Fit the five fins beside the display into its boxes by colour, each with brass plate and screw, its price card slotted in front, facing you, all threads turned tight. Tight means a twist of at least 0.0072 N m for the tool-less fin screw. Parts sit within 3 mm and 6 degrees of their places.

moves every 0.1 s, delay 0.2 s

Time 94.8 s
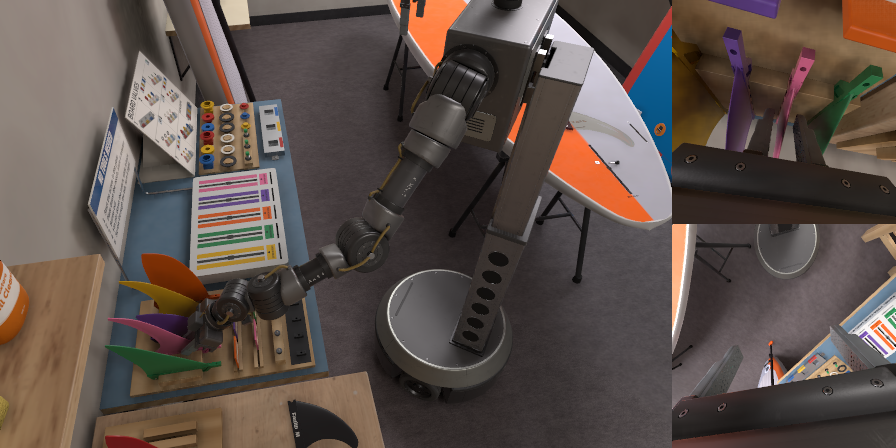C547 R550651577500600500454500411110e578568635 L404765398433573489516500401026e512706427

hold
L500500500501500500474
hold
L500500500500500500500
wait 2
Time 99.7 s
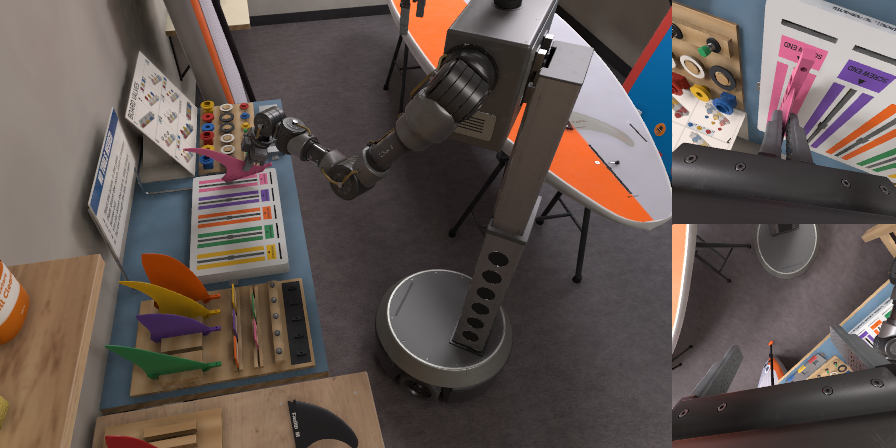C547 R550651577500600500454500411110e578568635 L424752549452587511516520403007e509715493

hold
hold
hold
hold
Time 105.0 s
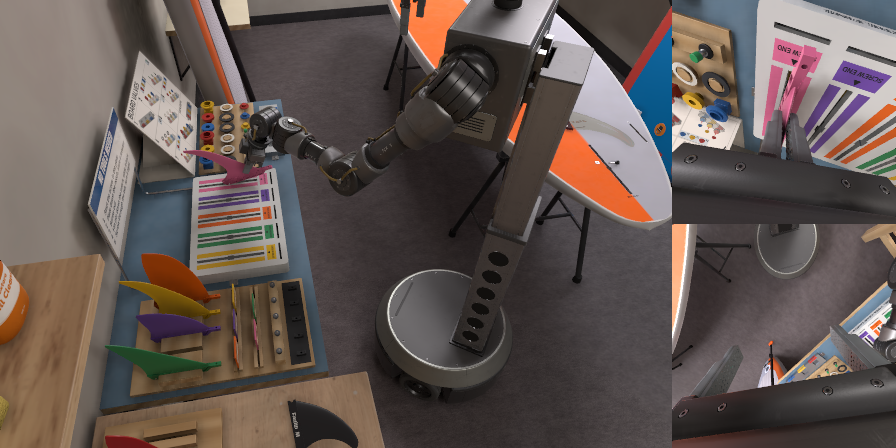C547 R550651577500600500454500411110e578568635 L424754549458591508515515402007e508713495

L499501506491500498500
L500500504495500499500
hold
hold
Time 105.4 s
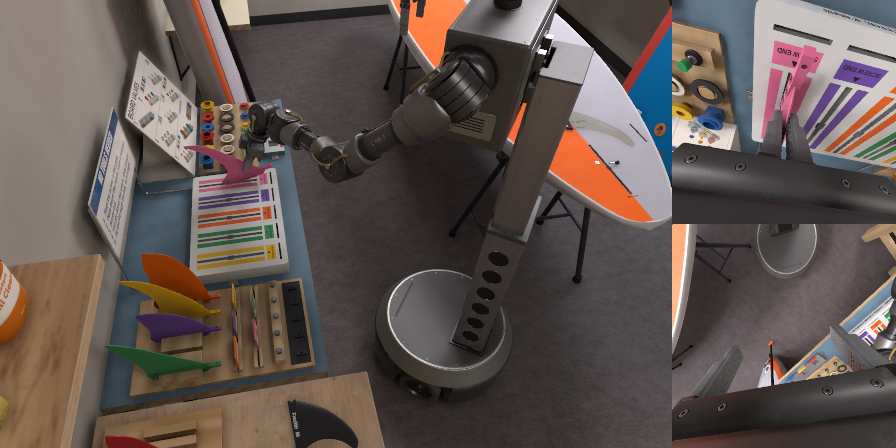C547 R550651577500600500454500411110e578568635 L423755551461592494516500401007e502707500

hold
L500501501
L500502501
L500504501
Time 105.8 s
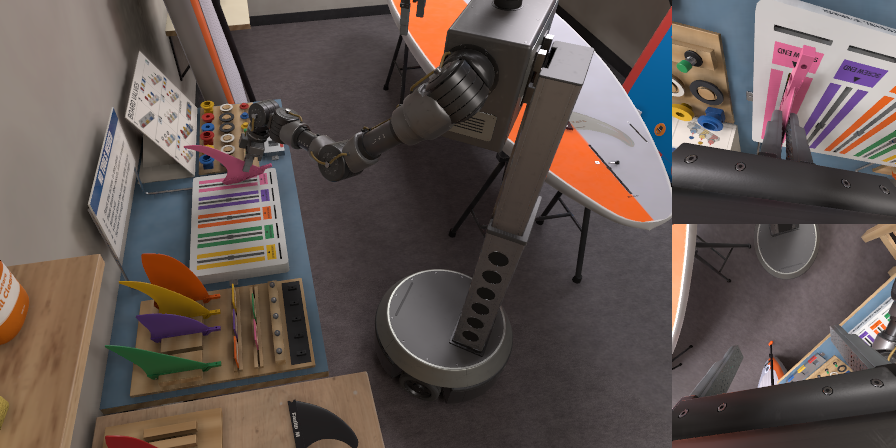C547 R550651577500600500454500411110e578568635 L424755551461592494516500401007e501706500

L500505500
L501505500
L501504500500500501500
L500504500
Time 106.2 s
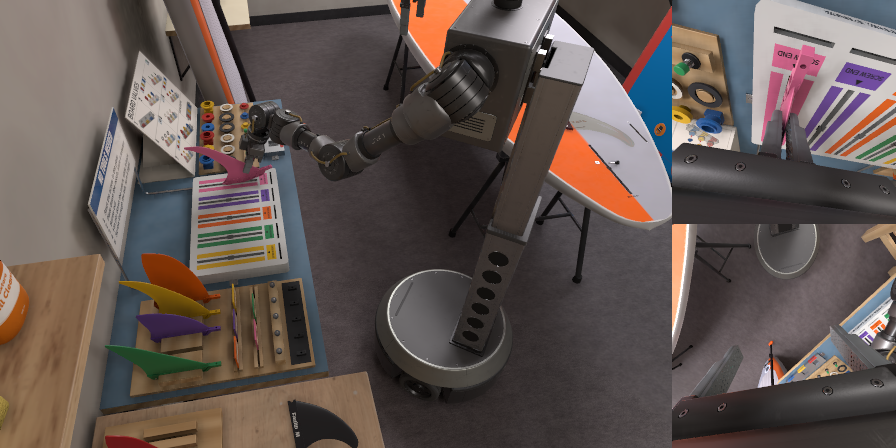C547 R550651577500600500454500411110e578568635 L423757551461592494516500401007e501706501

L500504500
L500503500
hold
hold
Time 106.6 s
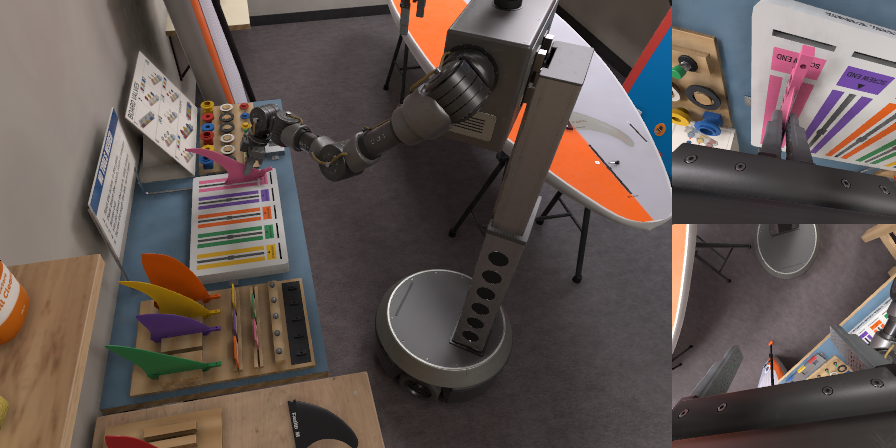C547 R550651577500600500454500411110e578568635 L424758551460591494516500401007e502706501

L500499500
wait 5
L498500500500500499500
L497500500
L493500499500500500500
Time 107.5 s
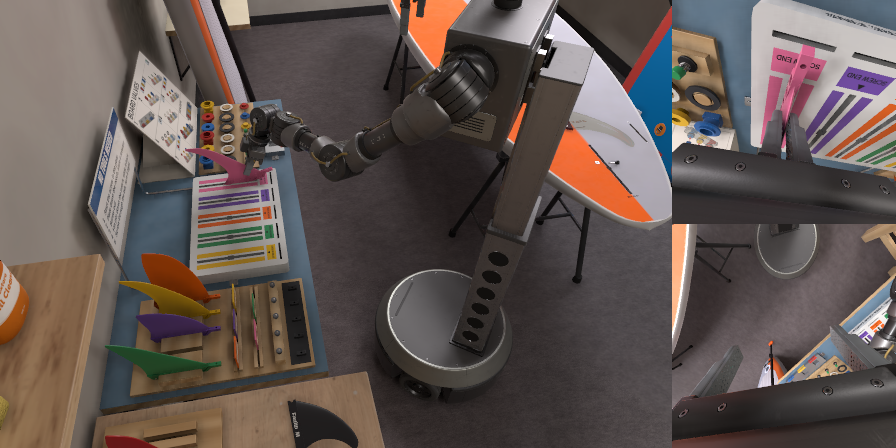C547 R550651577500600500454500411110e578568635 L423758551460592494516500401007e502706501

L490501499500501502500
L485502498499500504500
L483503497499500506500
L481504497499500508500
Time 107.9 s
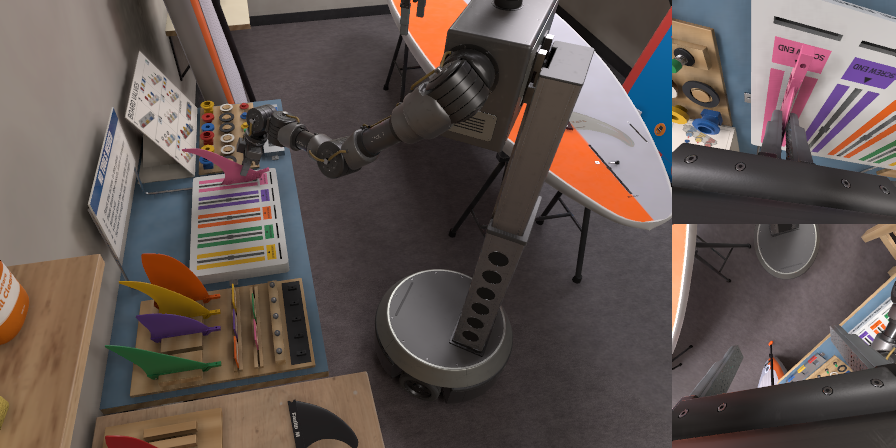C547 R550651577500600500454500411110e578568635 L420759551459591494516500401007e500705502

L482505497499500510500
L483505497498500510500
L486505498498500510500
L491505499498500509500
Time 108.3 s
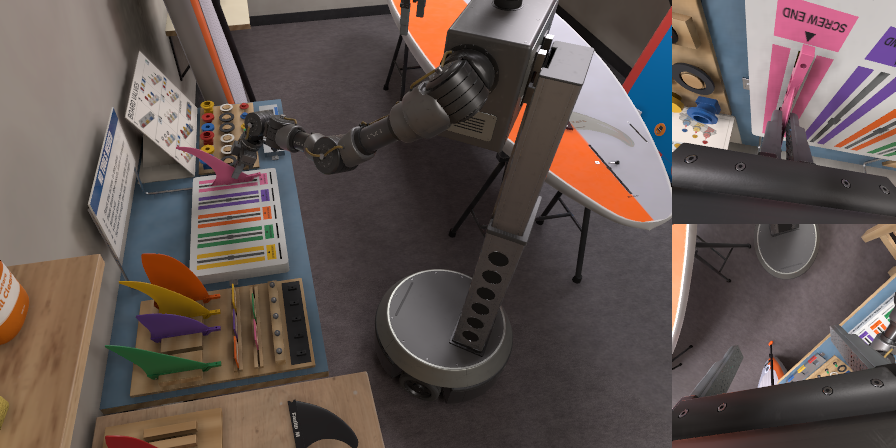C547 R550651577500600500454500411110e578568635 L413761549449586492516500401007e498702502

L496505500499500508500
L498504500500500506500
L500503500500501504500
hold
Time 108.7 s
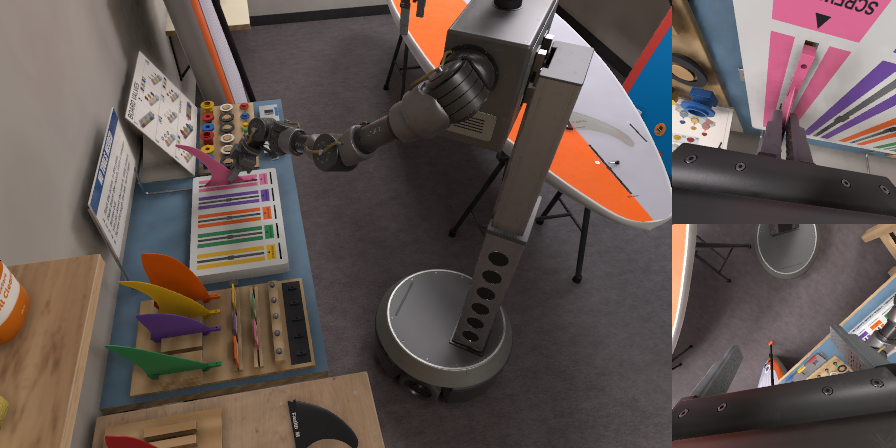C547 R550651577500600500454500411110e578568635 L409763549439579490516500401007e498702503

hold
L500500501500500500500
hold
hold
L500501501500500500519
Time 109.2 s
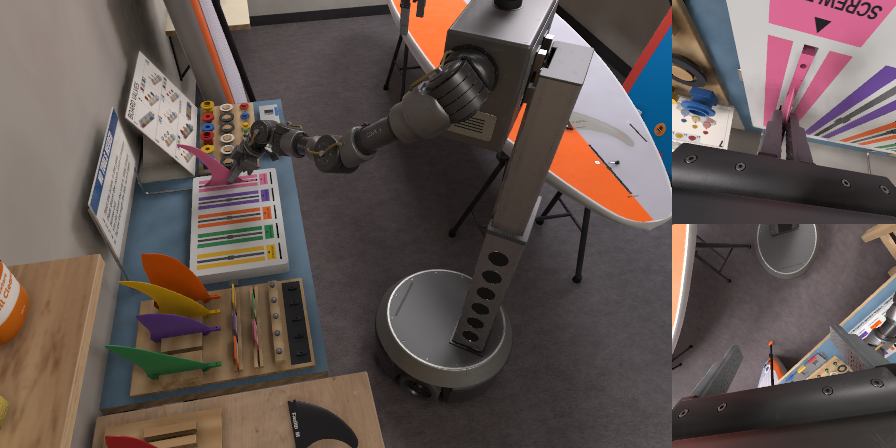C547 R550651577500600500454500411110e578568635 L409763549437577490516500401007e498703502

hold
hold
L500500500
hold
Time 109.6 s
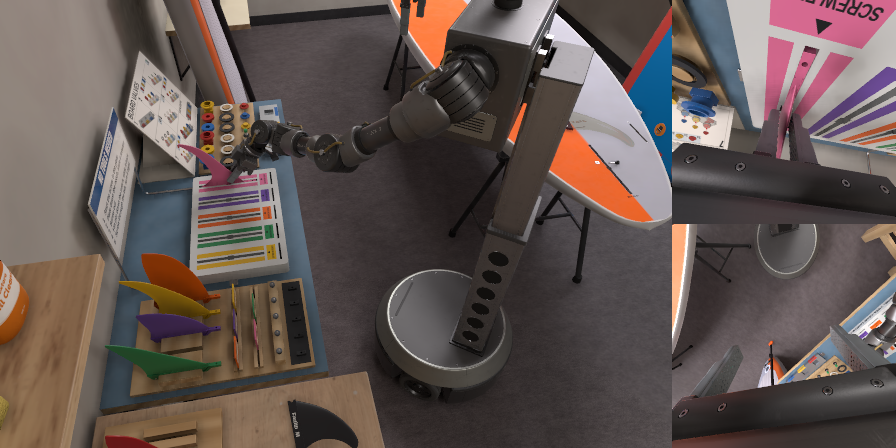C547 R550651577500600500454500411110e578568635 L409763549437577490516500401021e498702503

hold
hold
hold
hold
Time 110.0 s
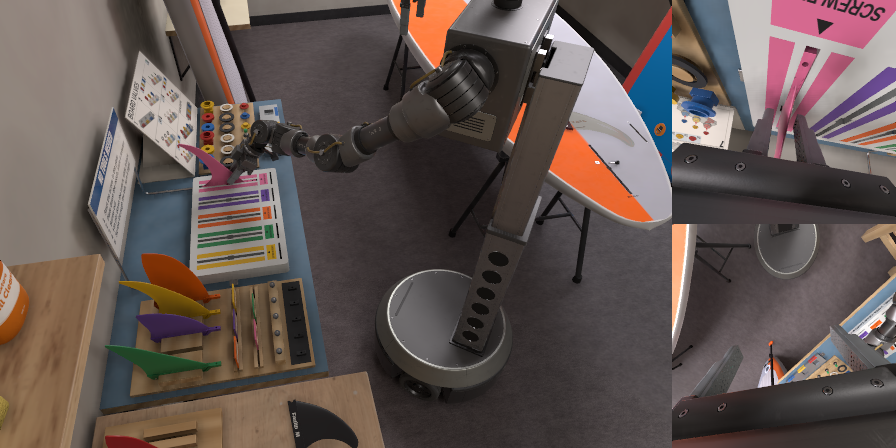C547 R550651577500600500454500411110e578568635 L409763549437577490516500401026e498702503

hold
hold
L501500499
hold
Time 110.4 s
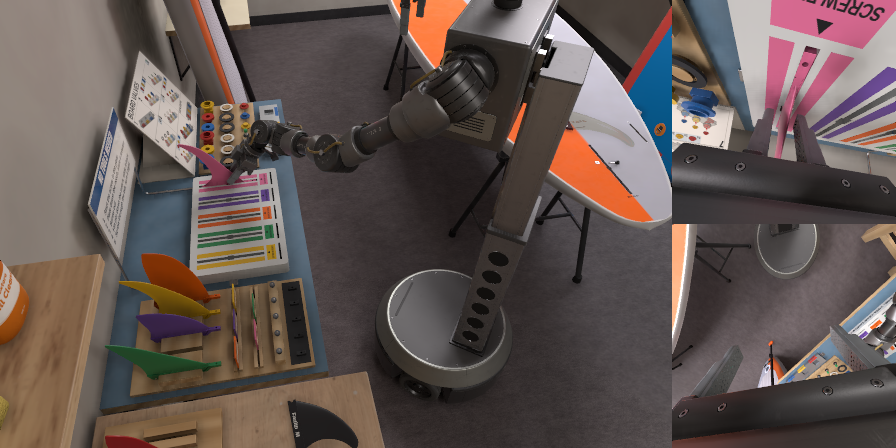C547 R550651577500600500454500411110e578568635 L409763549437577490516500401026e498702503

hold
hold
L506492501
L514482502
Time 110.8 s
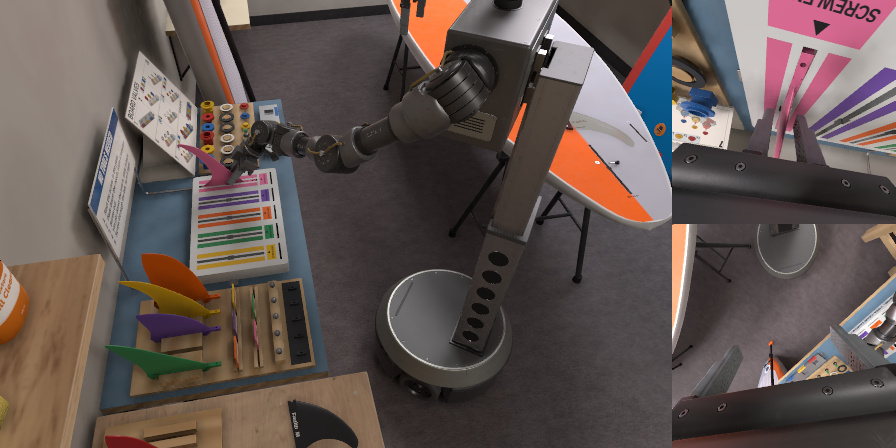C547 R550651577500600500454500411110e578568635 L410763549437577490516500401026e498703502

L523469503
L529461501
L528456490500500501500
L521458475499499502500
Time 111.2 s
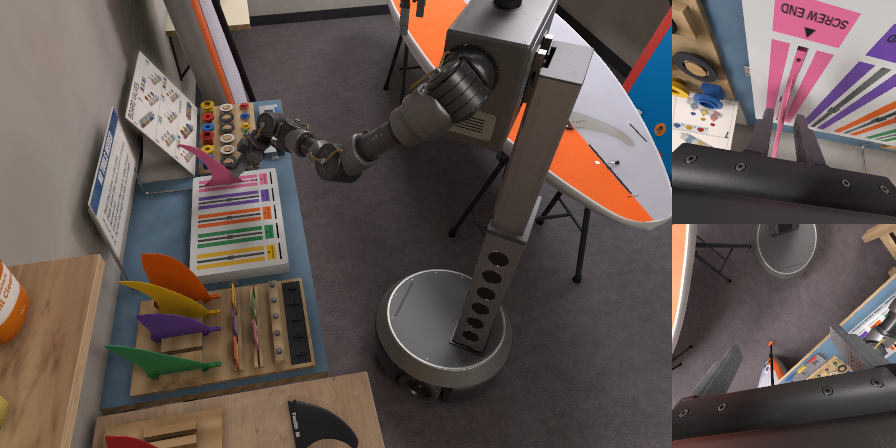C547 R550651577500600500454500411110e578568635 L416755550437577490516500401026e499706497

L513461463499499503500
L509464457499499503500
L506470451
L504476447500500502500
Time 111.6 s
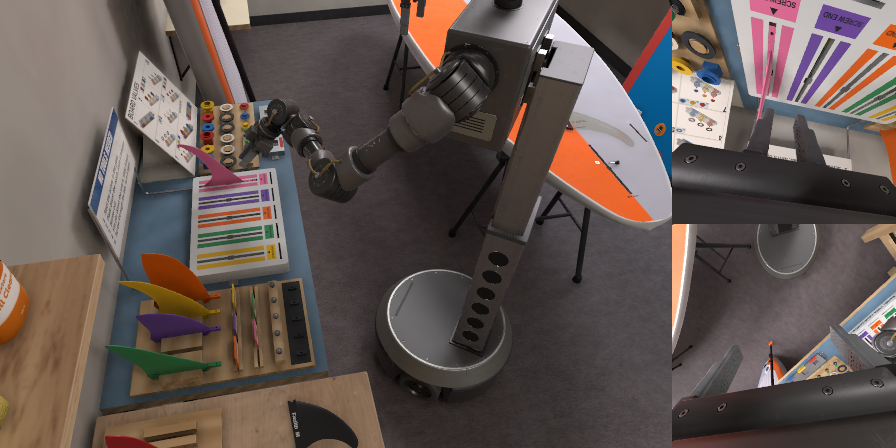C547 R550651577500600500454500411110e578568635 L425738539434575490516500401026e496707481

L502486444
L500493443
L498498441499499500500
L497500442
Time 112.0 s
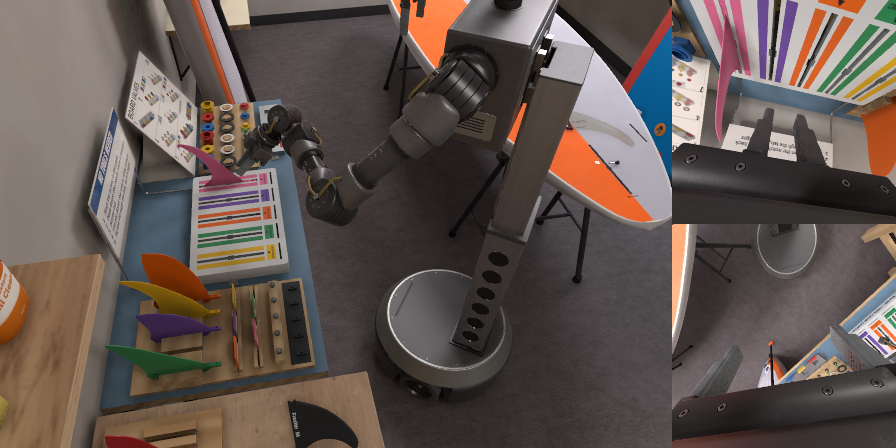C547 R550651577500600500454500411110e578568635 L426730518433574490516501401026e495705460

L497501442
L498501443
L498501443
L498501443
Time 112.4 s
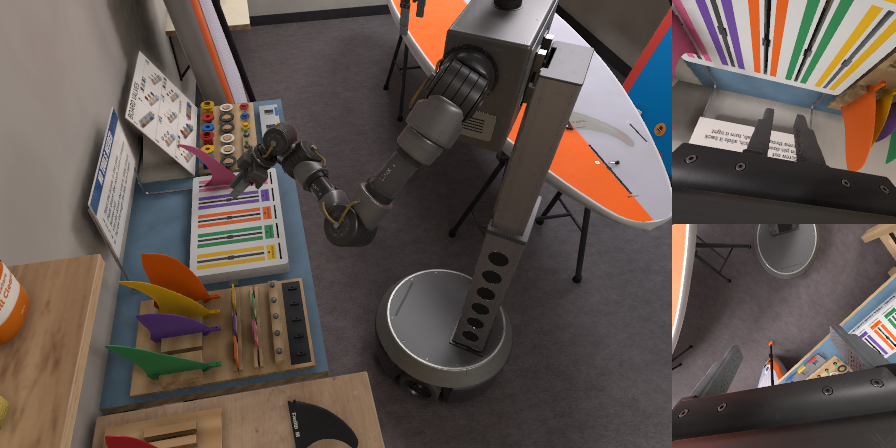C547 R550651577500600500454500411110e578568635 L425730495433574489516500401026e506711446

L498501443
L498501442
L498502442
L498503443
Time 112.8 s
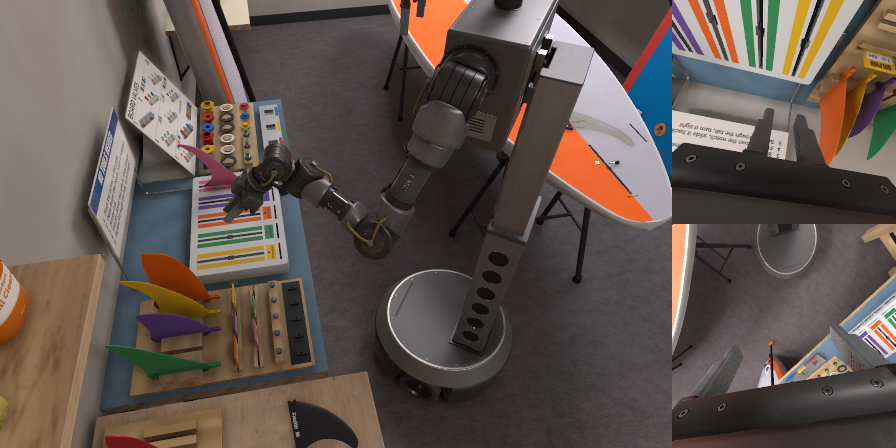C547 R550651577500600500454500411110e578568635 L424730471433574490516500401026e522722448

L497503443
L497504444
L495509445
L494516447
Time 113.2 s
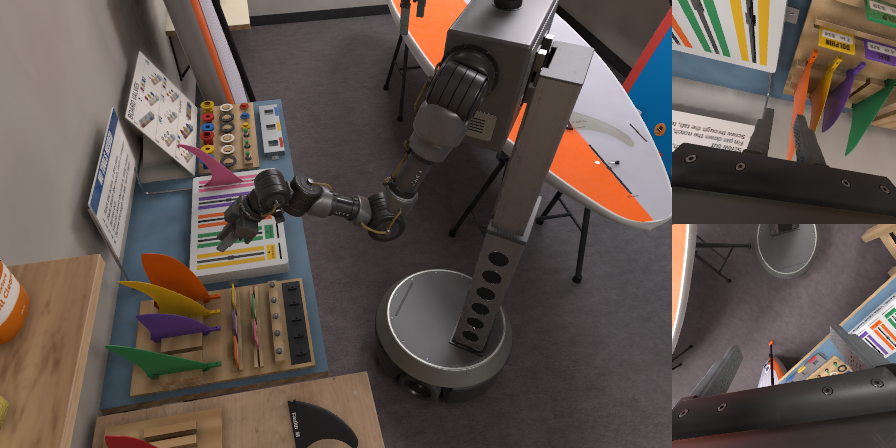C547 R550651577500600500454500411110e578568635 L423731448433573489516500401026e528727468

L491524452
L489530456
L488532462
L488530468
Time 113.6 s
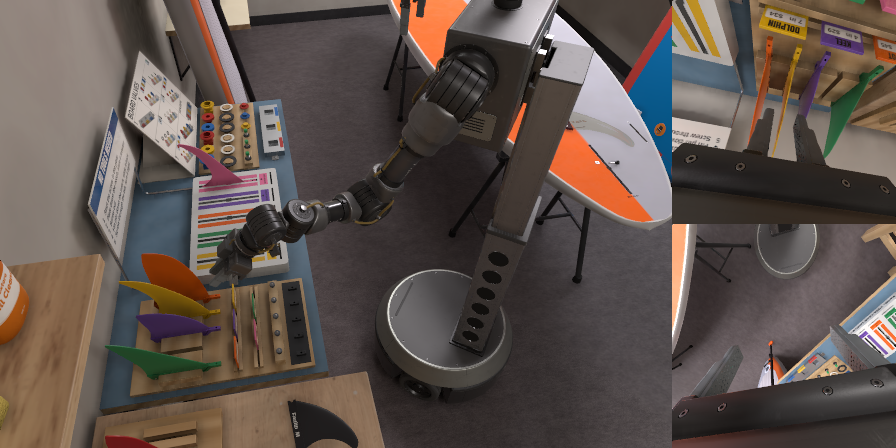C547 R550651577500600500454500411110e578568635 L421739426433573489516500401026e518722478

L491521478
L494513487
L497506495
hold
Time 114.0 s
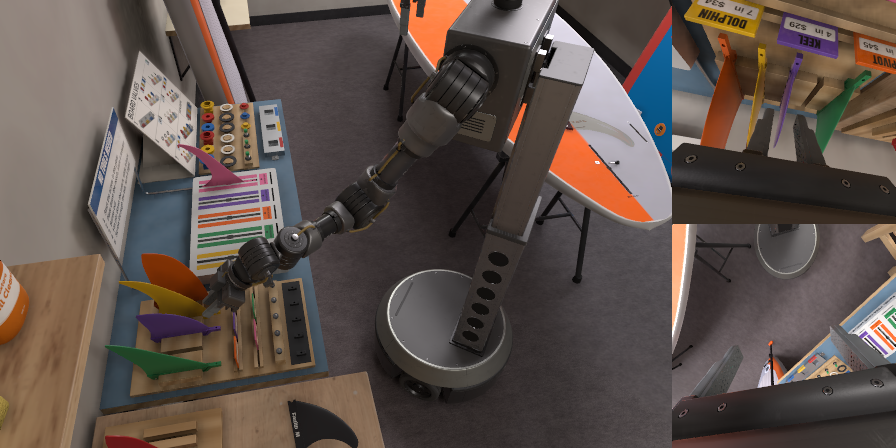C547 R550651577500600500454500411110e578568635 L417750414433573489516500401026e512719472

L499499501
hold
hold
hold
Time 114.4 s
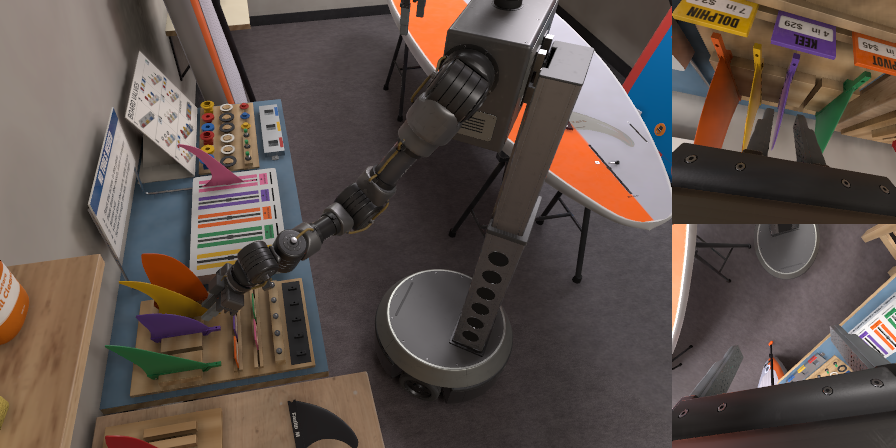C547 R550651577500600500454500411110e578568635 L416751413433573489516500401026e511719470

L495505499
L489511498
L481519497
L476524496
L475525495
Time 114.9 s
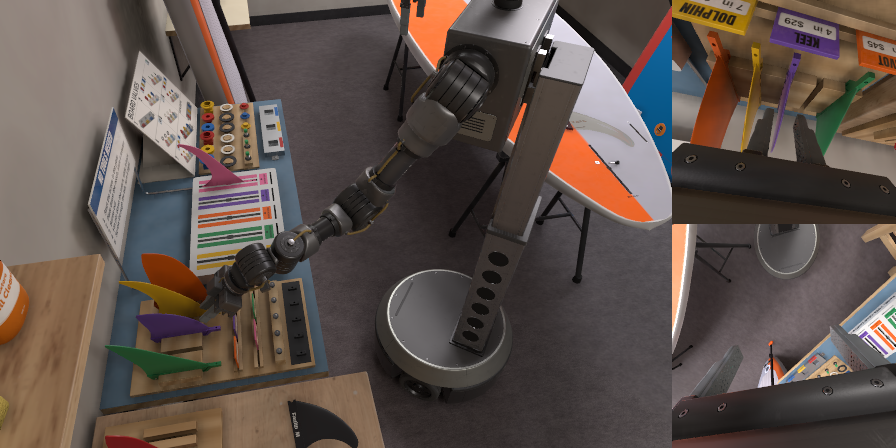C547 R550651577500600500454500411110e578568635 L414753413433573489516500401026e510718469

L478523496
L484516497
L490509498
L496504499
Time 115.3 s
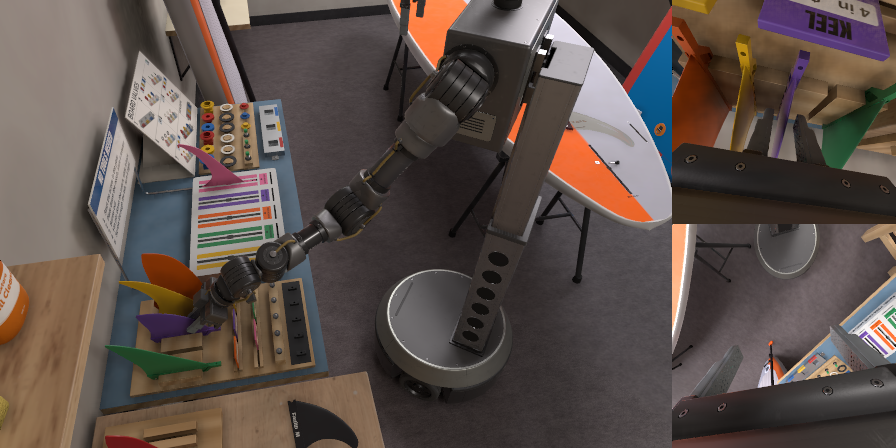C547 R550651577500600500454500411110e578568635 L405763411433574489516500401026e505714462

hold
hold
hold
L500500500500500500474
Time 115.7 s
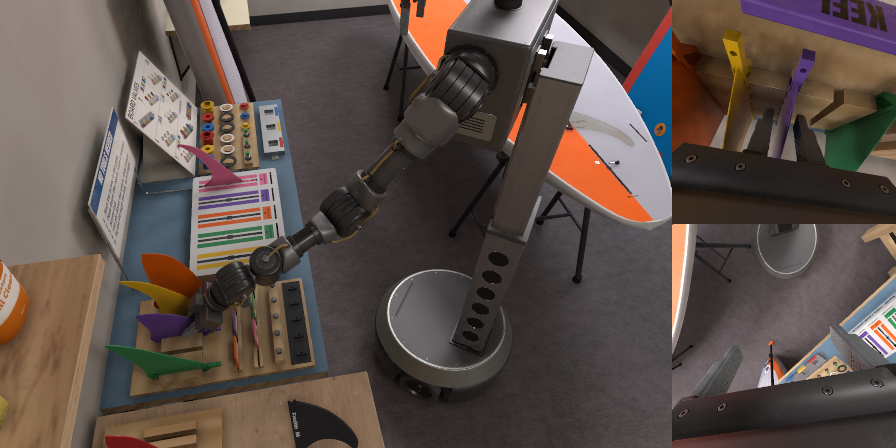C547 R550651577500600500454500411110e578568635 L402765410433573489516500401026e503712459

hold
hold
hold
hold
hold
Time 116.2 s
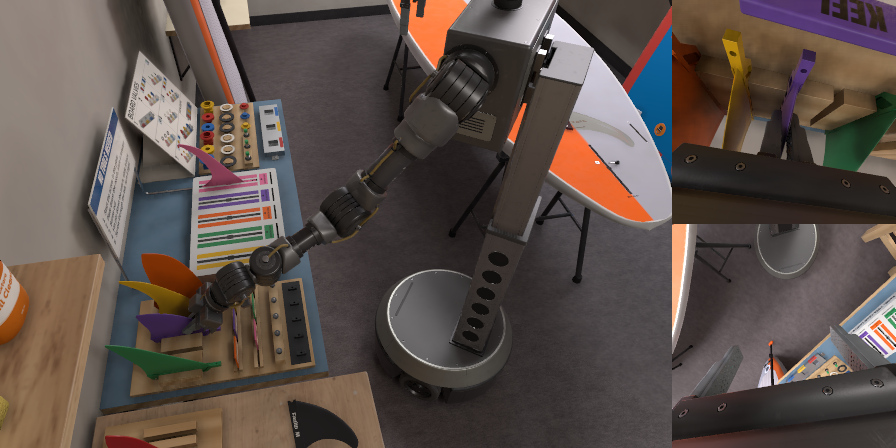C547 R550651577500600500454500411110e578568635 L402765410433573489516500401008e503712459

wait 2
L500489500
L501477500
L504465501
L512461502
L527470505
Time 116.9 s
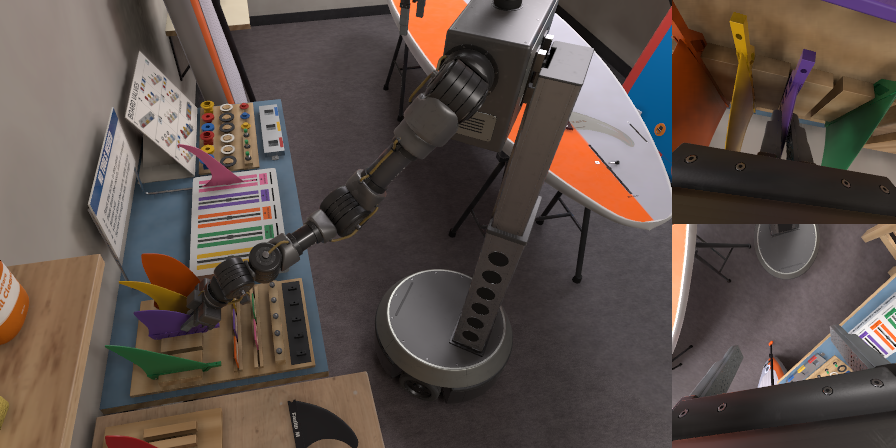C547 R550651577500600500454500411110e578568635 L402760410433574489516500401008e503712460

L543484507
L553495509
L557498510
L556499513
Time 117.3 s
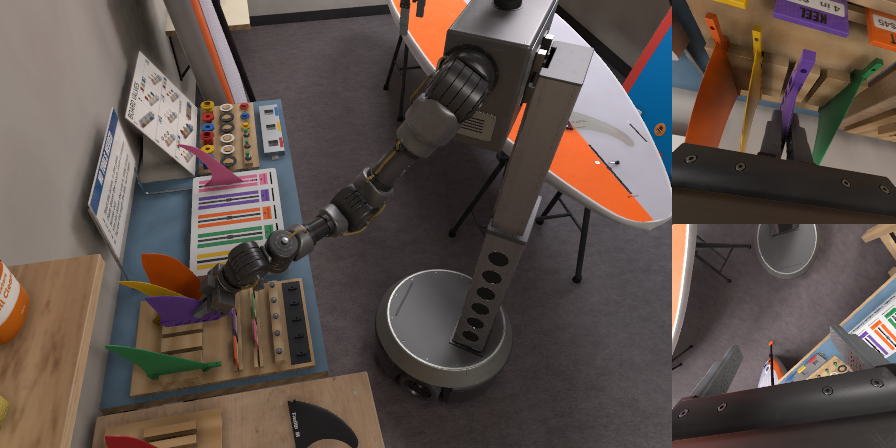C547 R550651577500600500454500411110e578568635 L415749412433573489516500401008e509717467

L553500517
L541500530
L526500543500500499500
L509500551e542513522
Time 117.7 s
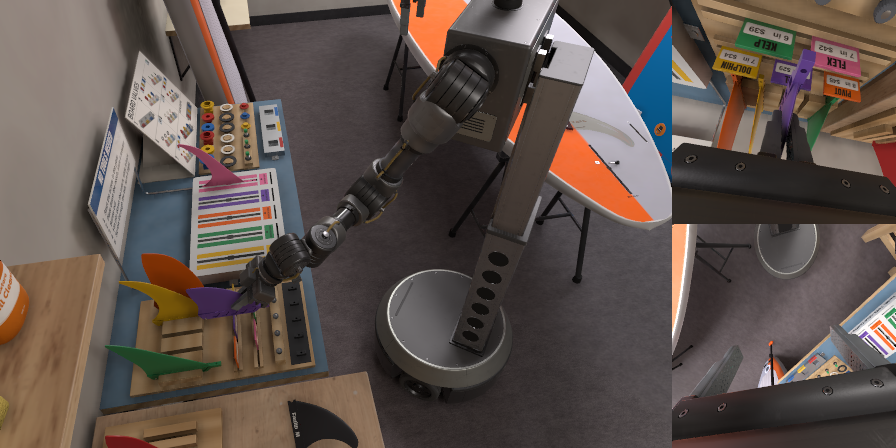C547 R550651577500600500454500411110e578568635 L436749418433573489517500401008e518722483

L498500555500500499500e548517502
L491500556
L490500557501500499500
L489500558
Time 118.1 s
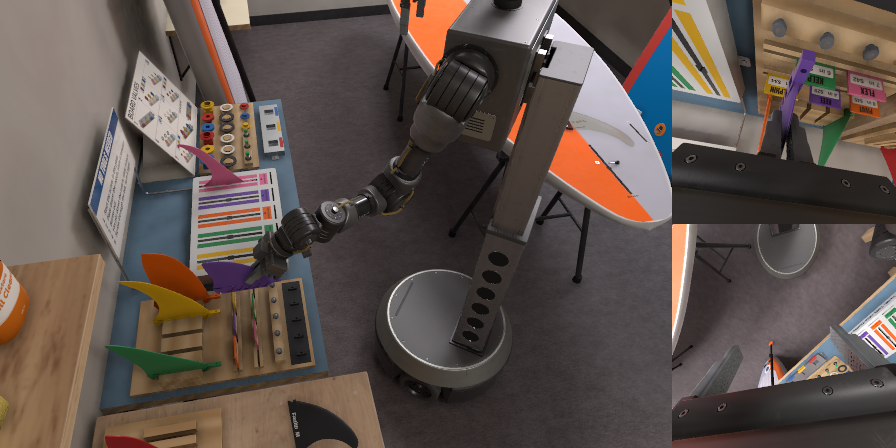C547 R550651577500600500454500411110e578568635 L440748439434574488517499401008e534727491

L489500559
L490500560500501499500
L490500559
L491500558
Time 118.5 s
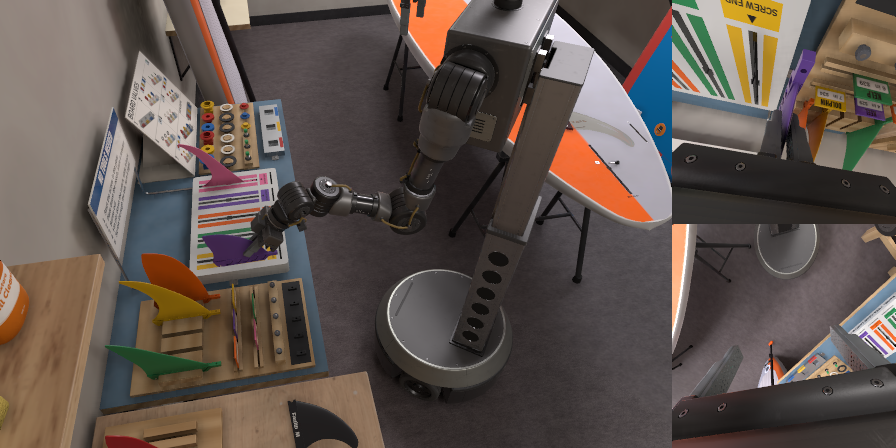C547 R550651577500600500454500411110e578568635 L435749465435575489517500401008e542731474

L491500557501500499500
L491500557501500498500
L491499557
L491499558502500498500
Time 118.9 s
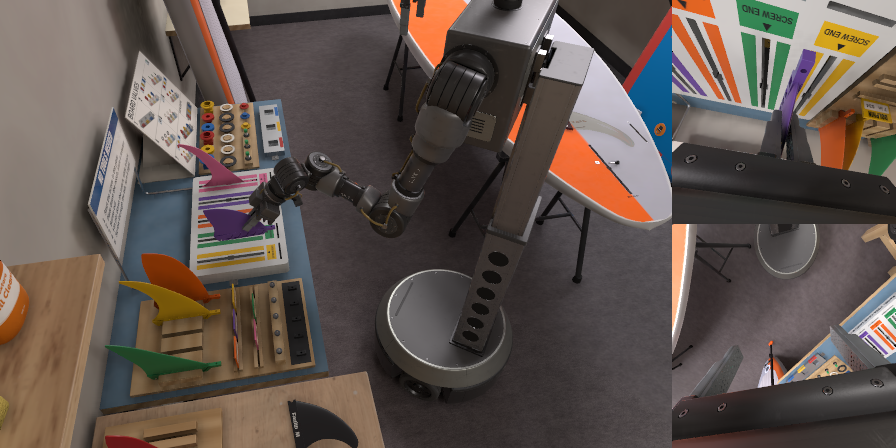C547 R550651577500600500454500411110e578568635 L432749485436576489517500401008e534729473

L492499558504500496500
L493500557508501493500
L494500554511501491500
L496500548514501490500
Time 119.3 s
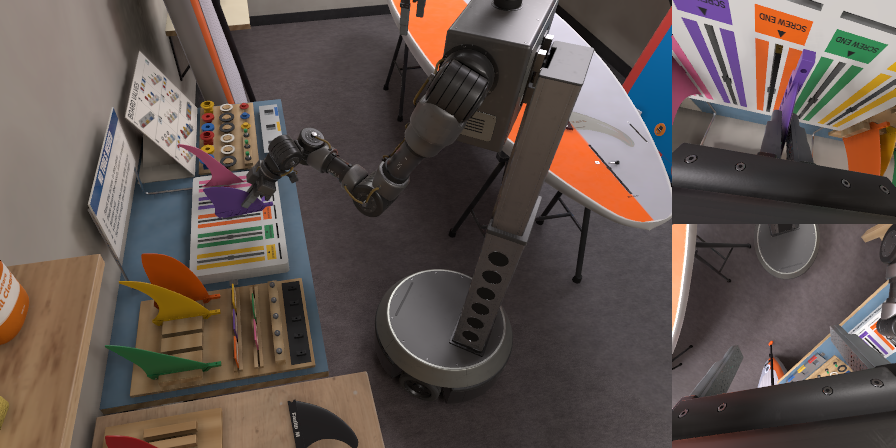C547 R550651577500600500454500411110e578568635 L429749509440579492517503401008e524724487

L498501541513502490500
L499505527510502493500
L500507514505501497500
L500505505
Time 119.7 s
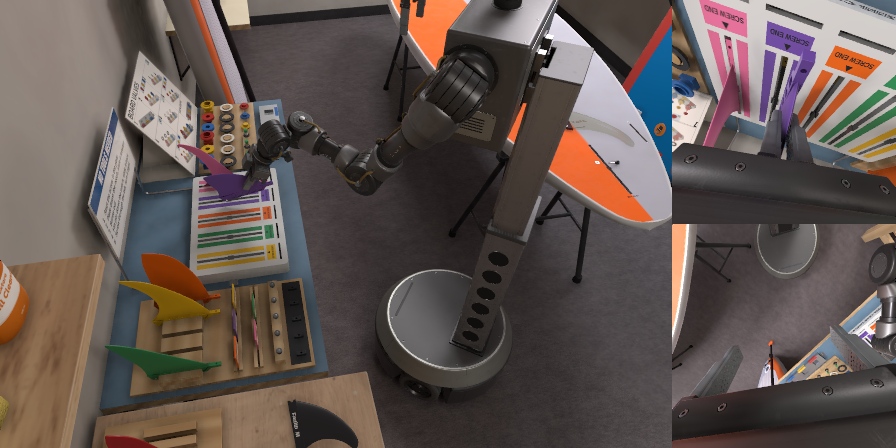C547 R550651577500600500454500411110e578568635 L427750527451587507516517403008e519718502

hold
hold
hold
hold
L501502500
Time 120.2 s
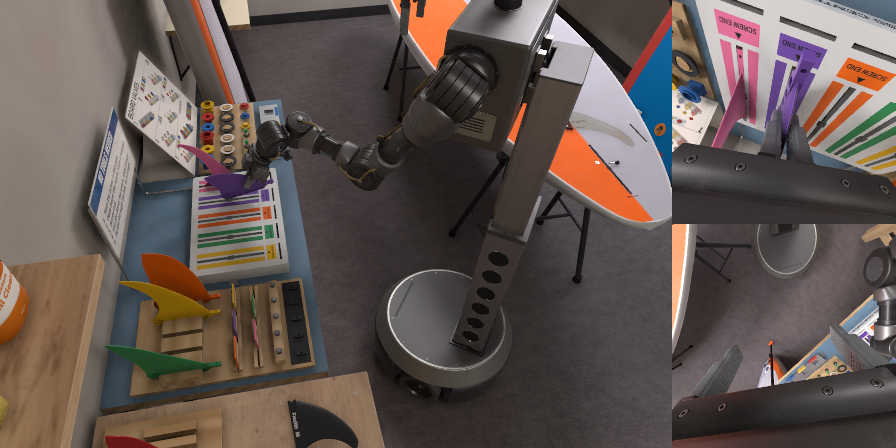C547 R550651577500600500454500411110e578568635 L427752529452587510516519403008e520717506

L501504500
L501504500
L501502500
L501501499
L501500498
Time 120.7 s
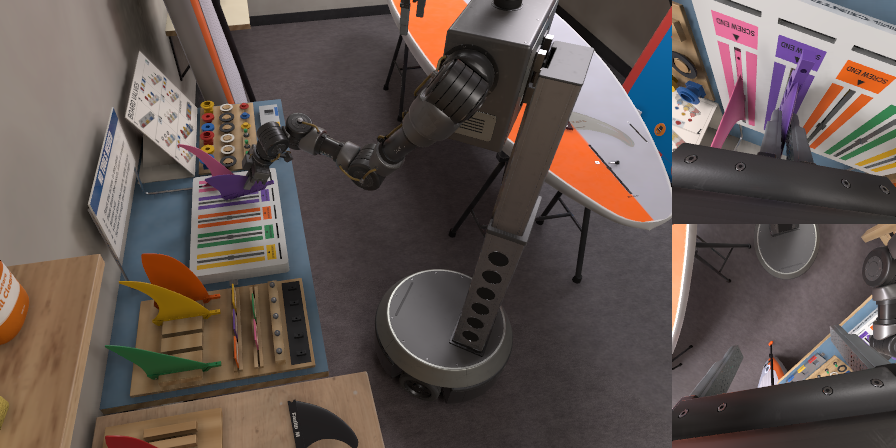C547 R550651577500600500454500411110e578568635 L427753529452587509516519403008e521717506

hold
L500500498
L500501500498500500500
L500501501495500500500
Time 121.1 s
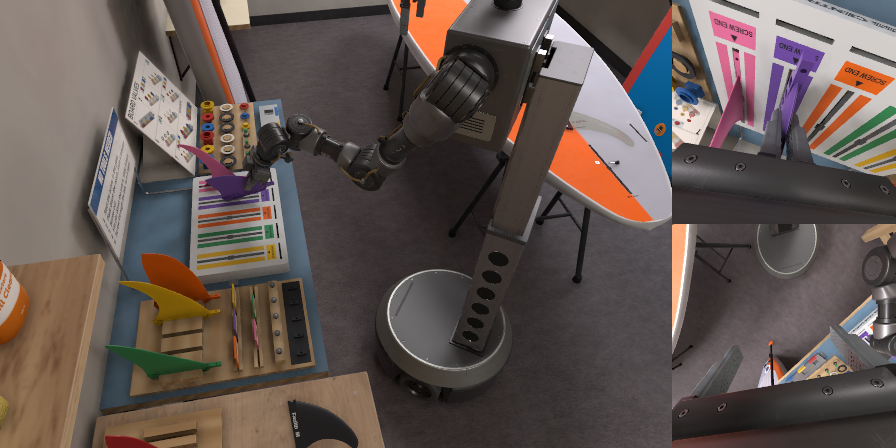C547 R550651577500600500454500411110e578568635 L427753529452587509516519403008e522717506

L500501505492500499500
L499501507490500498500
L499502507489500497500
L499503505490500498500
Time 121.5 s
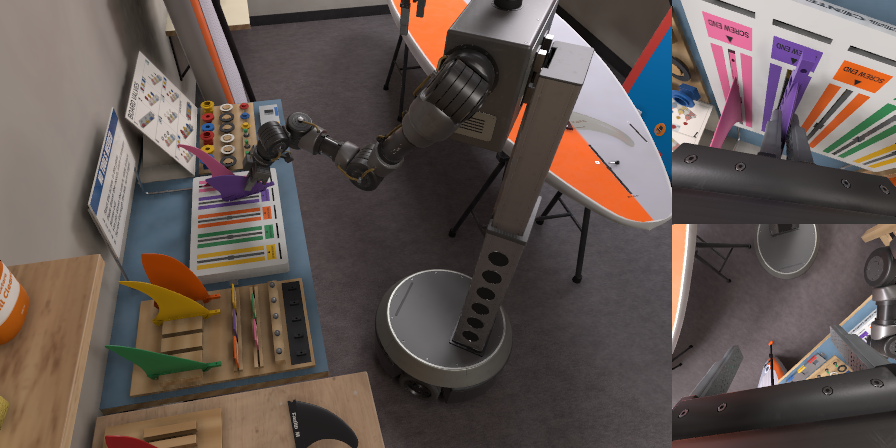C547 R550651577500600500454500411110e578568635 L427754530453588503517512402008e517715506

L499502503494500498500
hold
L500501500
L500501500500501500500
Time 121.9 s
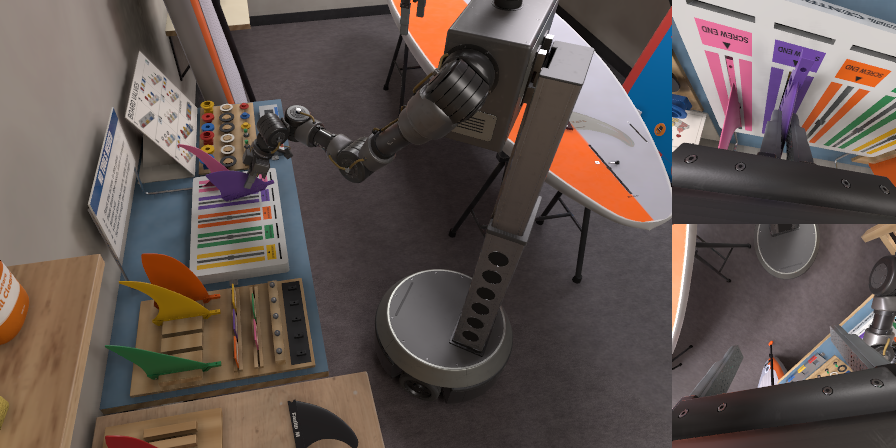C547 R550651577500600500454500411110e578568635 L427754532455589492517499401008e513711508

hold
hold
L500497500501500498500
L500494500
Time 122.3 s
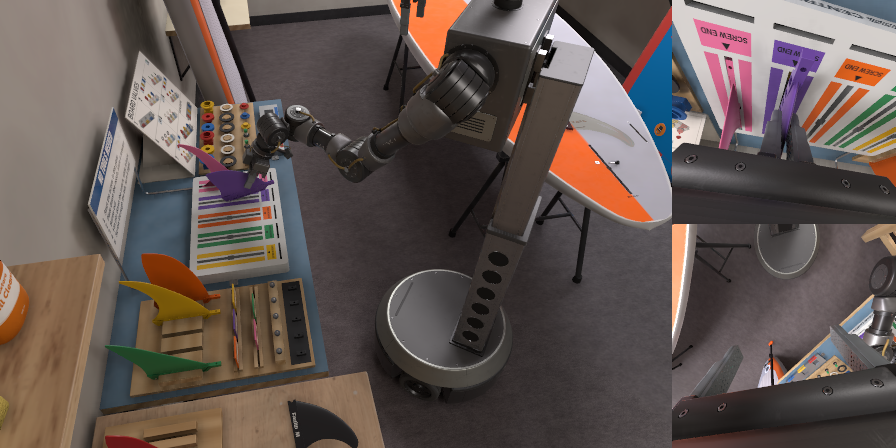C547 R550651577500600500454500411110e578568635 L427754532454589492516499401008e513712508

L500492499503500498500
L501493498506500499500
L501495496509500501500
L501498495510500502500
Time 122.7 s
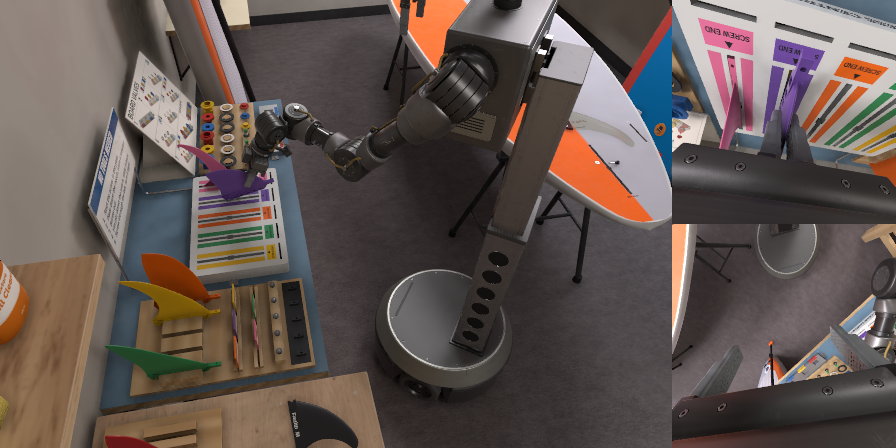C547 R550651577500600500454500411110e578568635 L427753532457590494516501401008e512711508

L501499495511500502500
L501500496509500502500
L501500497506499502500
hold
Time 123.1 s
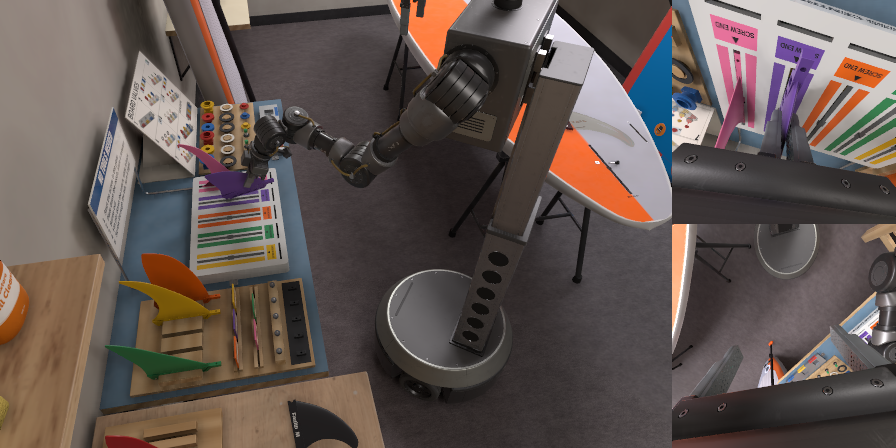C547 R550651577500600500454500411110e578568635 L427752530456589506516514402008e516715506

L500499500500500500500
hold
hold
hold
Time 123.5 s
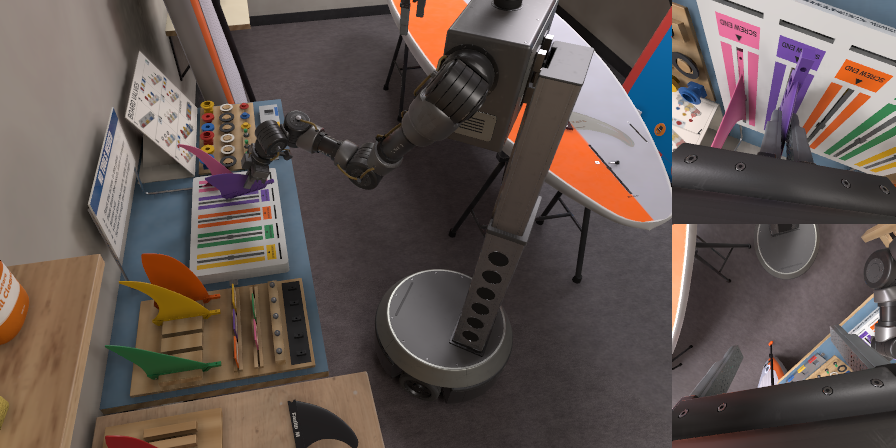C547 R550651577500600500454500411110e578568635 L428752529455588510516520403008e519716506

hold
L501502500
L501505500
L501505500501501500500
L500503500
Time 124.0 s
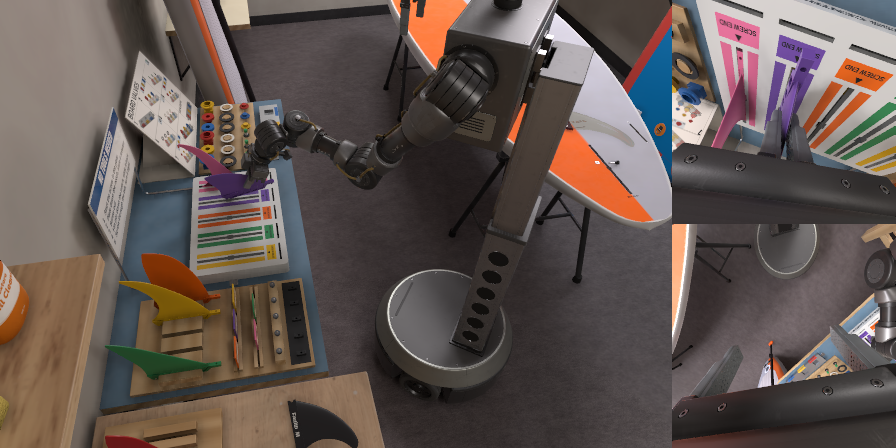C547 R550651577500600500454500411110e578568635 L427752529455589510516519403008e519716506

hold
L500500499
L501499498
L501499498
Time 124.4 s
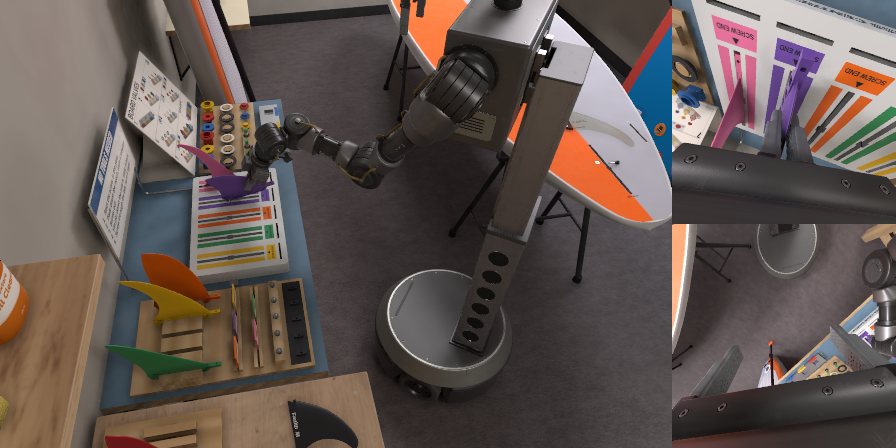C547 R550651577500600500454500411110e578568635 L427754529455589511515520403008e521716507

L500500499498500500500
L499501502495500499500
L499501505491500499500
L499502506489500498500
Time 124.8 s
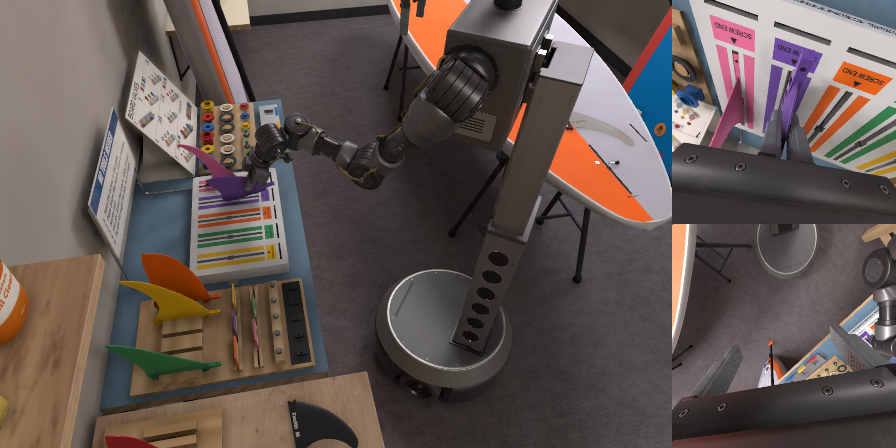C547 R550651577500600500454500411110e578568635 L428754529455589510515518403008e519716506

L500503507489500498500
L499503506491500498500
L500502504494500498500
hold
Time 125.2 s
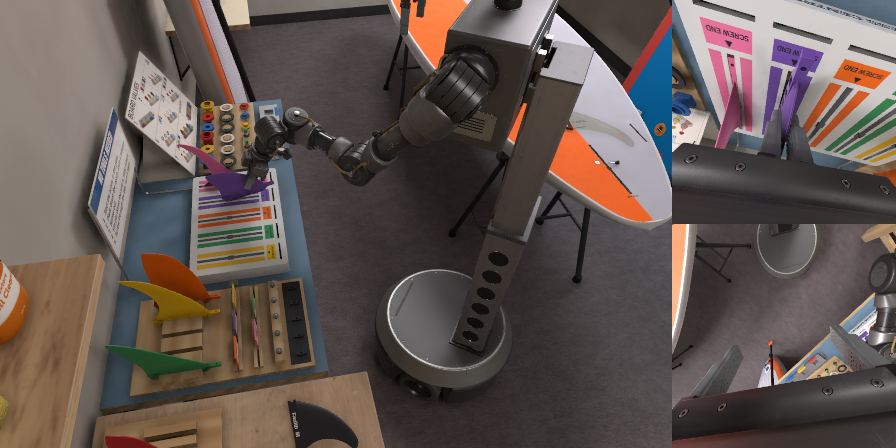C547 R550651577500600500454500411110e578568635 L427754531456590498516505401008e514713507

hold
hold
hold
hold
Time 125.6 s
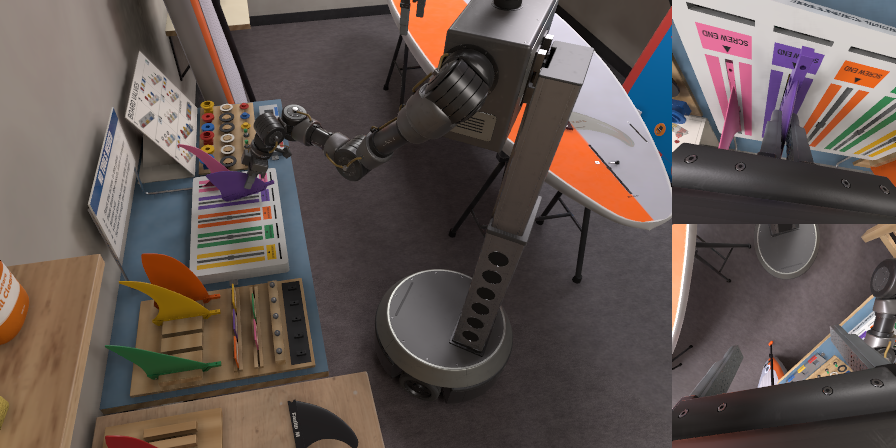C547 R550651577500600500454500411110e578568635 L427755532458591493516500401008e512711508

hold
hold
L500499500
hold
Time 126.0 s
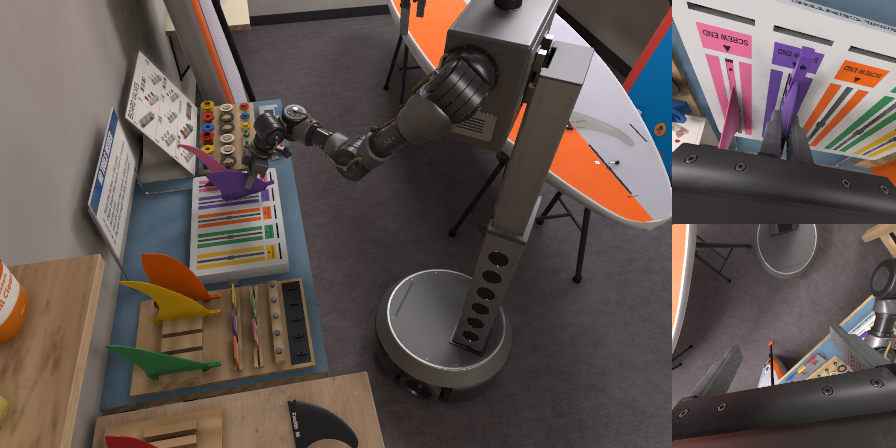C547 R550651577500600500454500411110e578568635 L427755532458591493516500401008e512711508

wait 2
L501500500
L501503500
L500504500500500499500
L500505500500500498500
